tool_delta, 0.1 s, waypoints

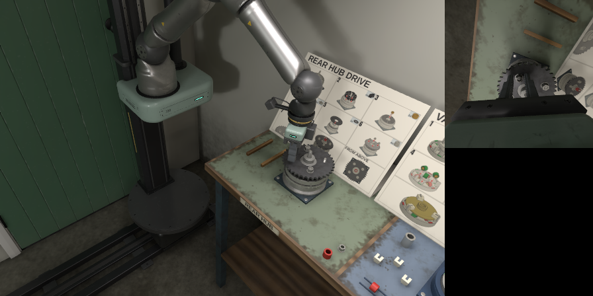R 212 647 728, 0 100 0, 43 0 90, 23. Base. Camera 1559, 1 65 76, 100 -1 0

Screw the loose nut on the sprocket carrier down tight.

R500500500500500449500 B500500500
